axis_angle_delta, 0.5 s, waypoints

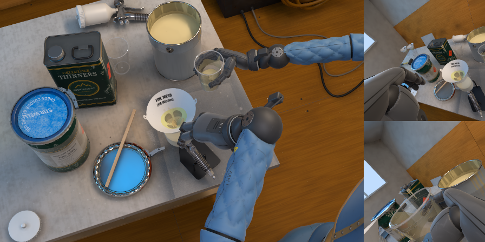R 652 -227 245, 40 88 -24, 91 -41 0, 49, tips 16 11 123, 26 77 124, 6 76 125, -15 79 121. L 484 62 500, 0 0 -100, -100 0 0, 96, tips 17 13 122, 29 -106 123, 6 -107 125, -18 -107 121. Camera 286 466 1482, 26 -38 -89, -89 -45 -6

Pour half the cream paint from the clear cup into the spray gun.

right position: -6.3 -0.9 -9.6; rotation: 0.85 0.44 -0.30 1.4; gripper: 3.5; thumb: 0.1 1.9 -0.2; index: -0.1 -1.1 -0.2; middle: 0.0 -1.0 -0.2; ring: 0.0 -0.2 0.0
left position: 0.0 0.0 0.0; rotation: -0.35 -0.93 0.15 0.1
